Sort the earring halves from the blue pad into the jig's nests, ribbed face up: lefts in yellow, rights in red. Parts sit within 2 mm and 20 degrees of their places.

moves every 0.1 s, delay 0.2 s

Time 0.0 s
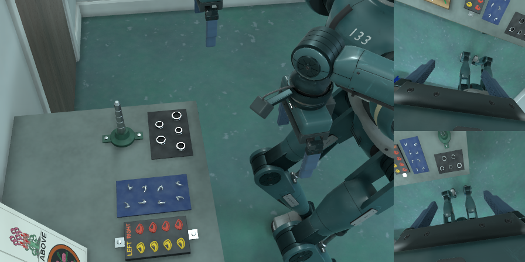C550 R503670466500600501480499598110e510648533 L542670382500600500479500598110e607619345

hold
B505500500
B516500500
B526500500
B527500500
B516500500
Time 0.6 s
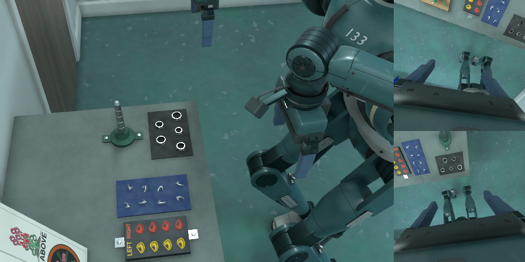C550 R500669465499600500480499598110e507648532 L538670381499600500479500598110e604619344

hold
hold
hold
hold
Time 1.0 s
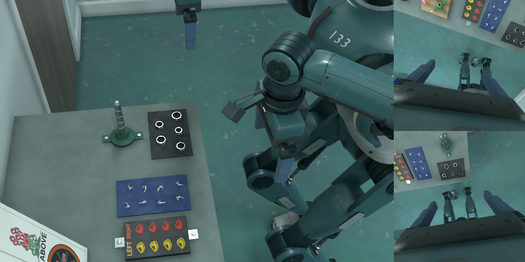C550 R493670464500600501480499598110e500648530 L532670380500600500479500598110e597619343

hold
hold
hold
L500500499500499500500
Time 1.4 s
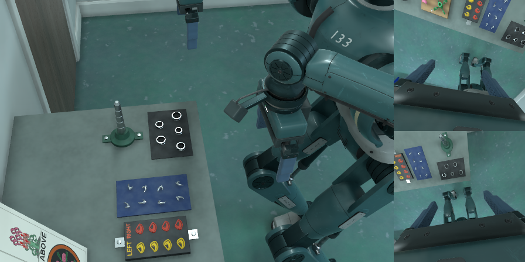C550 R494670464500600501480499598110e500648531 L532670380499600500479500598110e597619343

L500499496501497501500
L500498493502495502500
L500497490503492503500
L500496488504490504500
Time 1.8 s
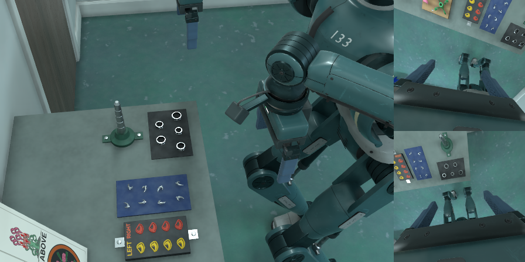C550 R494670464500600501480499598110e500648531 L532670379498600501476499597110e598620342

L500496486506488505500
L499497484507486506500e517518490
L499498482508485506500
L500499482509484505500
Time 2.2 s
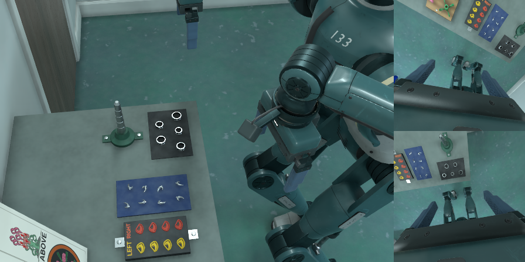C550 R494670464500600501480499598110e500648531 L532669373491599508461489591110e603626338

L499501482511483505500
L498502483513482505500e512534488
L496504485514483504500e509536489
L494506489515484503500e503540489
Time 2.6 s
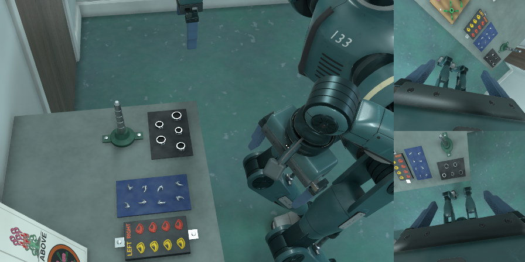C550 R494670464500600501480499598110e500648531 L532669365479596520441472576110e610638333

L490508493517484503500e497543490
L487509498518485502500
L483510504518488500500e484546493
L479510510517491499500e476541496
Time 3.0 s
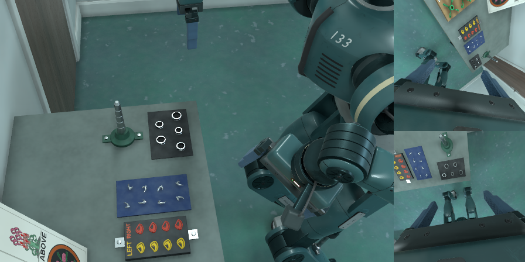C550 R494670464500600501480499598110e500648531 L528672361467587536427452549110e612656328

L475509517517493498500e468540499
L471508526515497497500e459537502
L468509533512501497500e452531506
L466511539508507498500e451523509
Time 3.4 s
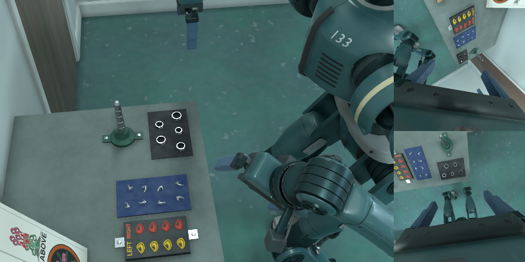C550 R494670464500600501480499598110e500648531 L518676367464576554421444526110e601675326

L467515542503512499500e450515512
L469519541498515501500e453508514
L473524539494518503500e459502514
L477527537492520505500e464497514
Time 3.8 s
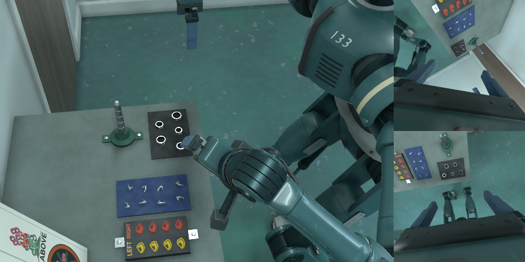C550 R493670464500600501480499598110e500648530 L504682384474572564423445531110e579686330

L481529535490520506500e466494515
L483530533489520506500e469492515
L486529530488521505500e469488516
L488528526487520505500e472487516
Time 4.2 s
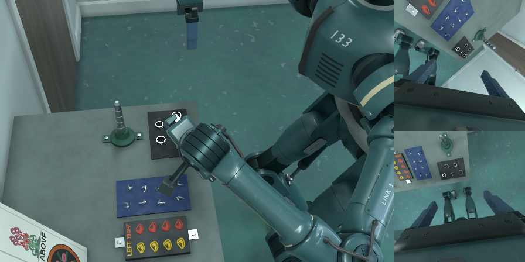C550 R494670464500600501480499598110e500648531 L494694401488580559440447560110e561685336

L490528522487519505500e475487516
L491526519486519505500e476485517
L492524515486518505500e478484517
L493521510487517505500e481483516
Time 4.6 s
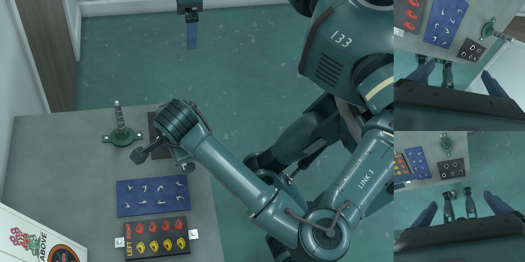C550 R494670464500600501480499598110e500648530 L489706412499590544466458584110e549680344

L493519506487516504500e484485515
L493517503487514503500e485485515
L493516501488512503500e487485514
L494512499489511503500e490487512
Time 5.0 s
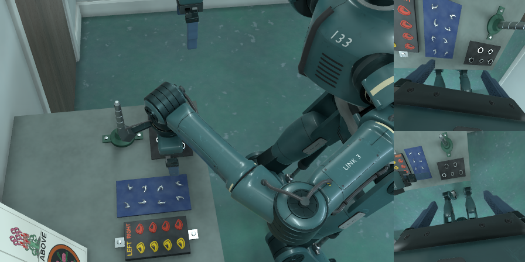C550 R494670464500600501480499598110e500648530 L485715416502597525492476597110e540673351

L495509497490510503500e492489510
L495508497491508502500e493490510
L495507497493507501500e494492509
L496504497495505501500e496494506
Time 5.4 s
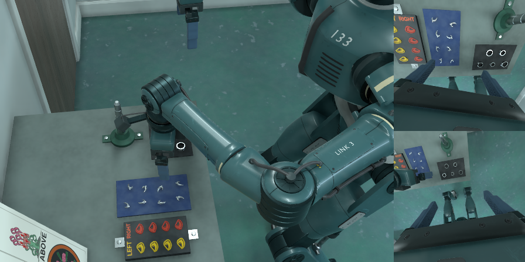C550 R494670464500600501480499598110e500648531 L483721415501600508509492599110e535667356

L498502497496503501500e498496503
L500501499498502501500
L500502500
hold
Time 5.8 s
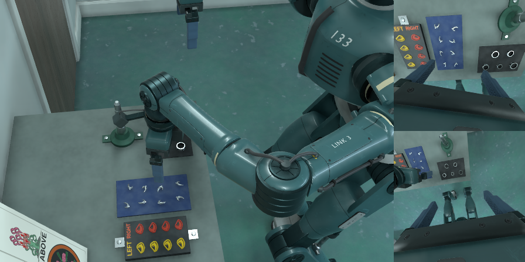C550 R494670464500600501480499598110e500648530 L481722414500600500516500599110e533664359

hold
L500500500500500500460
L501502499499500500460
L503505499499500500460
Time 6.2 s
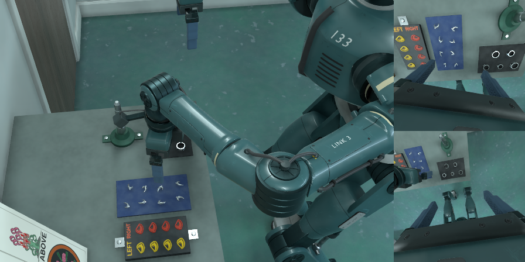C550 R494670464500600501480499598110e500648531 L481722414500600500516500599110e533664359

L505508499500501500460
L506510498500501500460
L506512498500501500460
L506512498500501500460
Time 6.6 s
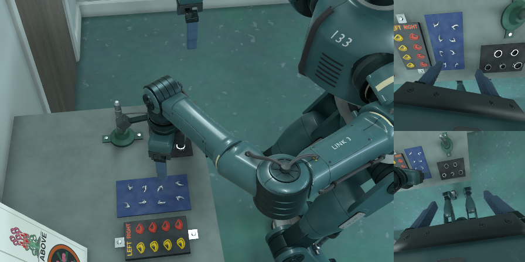C550 R494670464500600501480499598110e500648531 L483725414500600499517501599074e533665358

L506511498500501500460
L506511498500501500467
L506512498
L506512498
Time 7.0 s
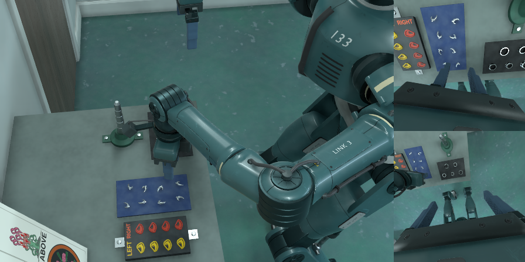C550 R494670464500600501480499598110e500648531 L485730413500600499518501598038e535667357

L506511498500501500500
L506511498
L505513499
L503513499
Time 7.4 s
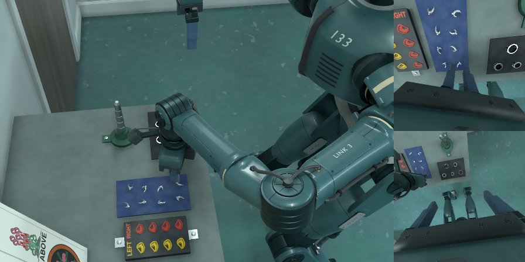C550 R494670464500600501480499598110e500648531 L488735412500600499520501598019e536670355

L502511499
L501508500
L500504500
hold
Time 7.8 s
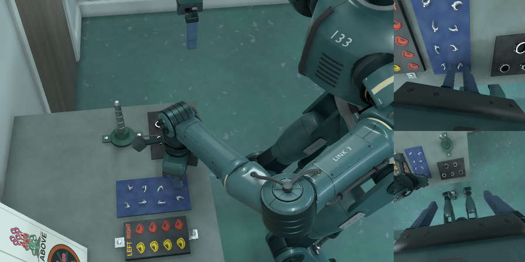C550 R494670464500600501480499598110e500648531 L489740412500600499520501598019e537672354

hold
L500504501
L500508501500499500500
L500507500
L500504500
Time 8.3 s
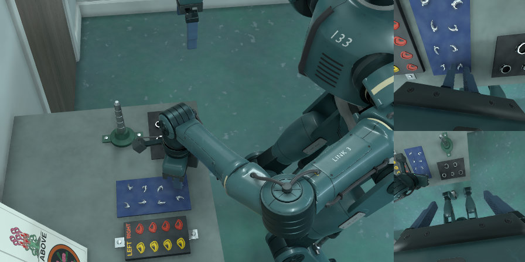C550 R494670464500600501480499598110e500648531 L489742412500600499520501598019e537673355

hold
hold
L500500500500500500497
hold
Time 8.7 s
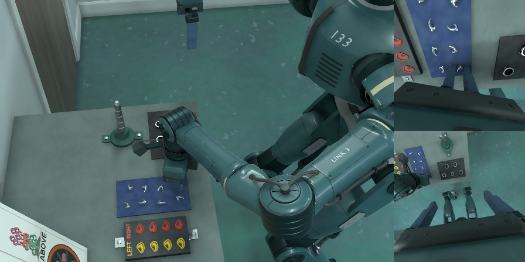C550 R494670464500600501480499598110e500648531 L489744412500600499519501598019e537674355

L500500500500500500497
hold
L500500500500500499497
hold
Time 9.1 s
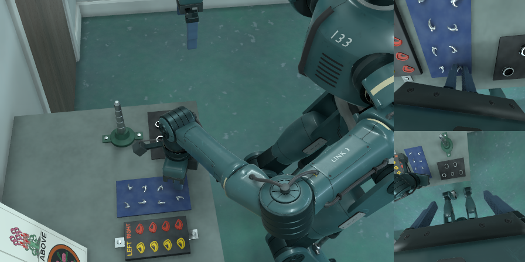C550 R494670464500600501480499598110e500648531 L489744412500600499519501598013e537674355

L500500500501500500497
hold
hold
hold
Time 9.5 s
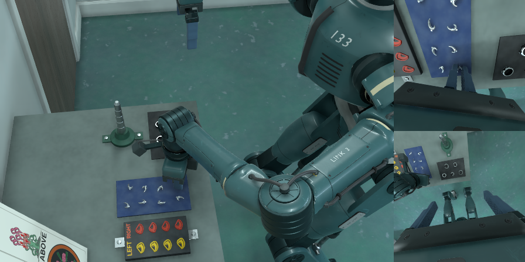C550 R494670464500600501480499598110e500648531 L489744412500600500519500598011e537674355

L500494500
L500488499499498500500
L500485495499489500500
L500486489500478500500
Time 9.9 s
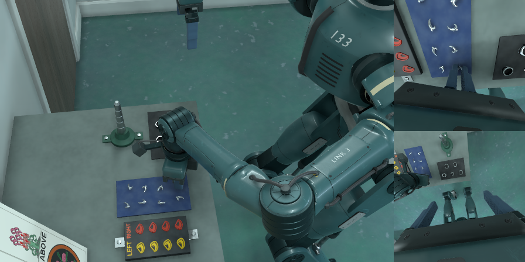C550 R494670464500600501480499598110e500648531 L489743412500600500519500598010e537674355

L500492482500465500500e509494489
L500498477500454500500e511495487
L500500475500450500500
L500500474500449499500
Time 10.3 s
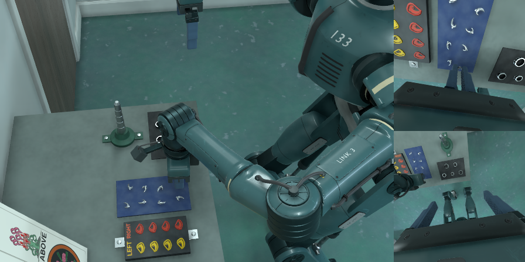C550 R494670464500600501480499598110e500648531 L489738407500600500486500599010e539671352

L501499475500450499500
L501500475500449500500
L500501475500449500500
L500501475500451500500
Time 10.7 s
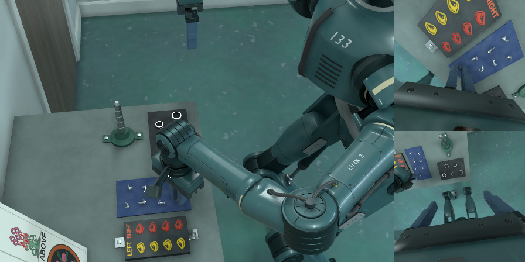C550 R494670464500600501480499598110e500648530 L490737395500600500416500554010e546671344

L500504480499460500500
L500507486499471500500
L500508492500485500500
L500507498
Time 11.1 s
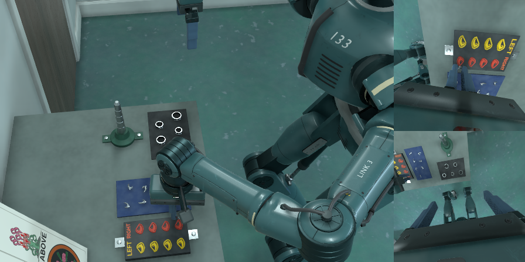C550 R494670464500600501480499598110e500648530 L490738386500600500400500496010e550672341

L500504500
L500501500500500500500
L500500500
hold
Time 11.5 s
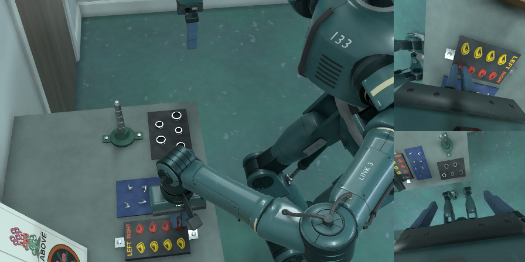C550 R494670464500600501480499598110e500648530 L490741384500600500402500482010e551673341

hold
L500501500
L499502500500499500506
L499502500
L500501500
hold
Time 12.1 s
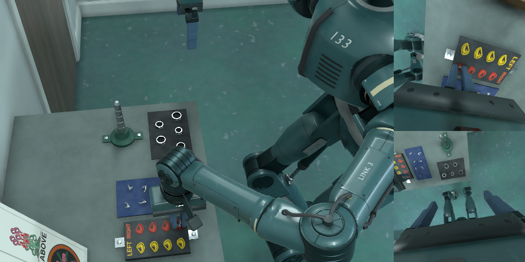C550 R494670464500600501480499598110e500648530 L490742384500600500402500481015e551673341

hold
hold
L500495500
L500491501500499500503
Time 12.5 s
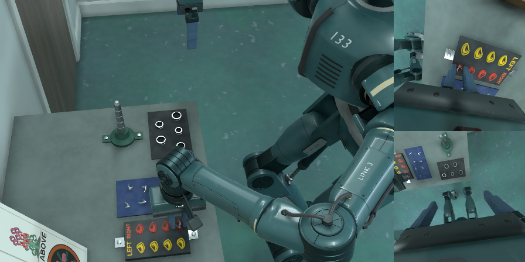C550 R494670464500600501480499598110e500648530 L490742384500600500402500481016e551674341

L500490505500492500500e497493502
L500492509500483500500
L500496515500472500500
L500499519500464499500
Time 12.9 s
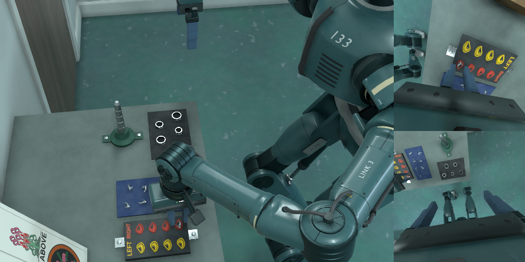C550 R494670464500600501480499598110e500648530 L489738385500600500404500473019e550672341

L500500521500461499500
L500500521500460500500
L501500521500460500500
L501501520500461500500
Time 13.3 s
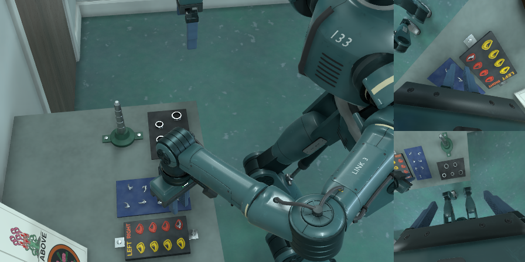C550 R494670464500600501480499598110e500648531 L489738393500600500431500427019e547672344

L500504517500468500500e491501509
L500507511500477500500e493501507
L500508506500488500500
L500507502
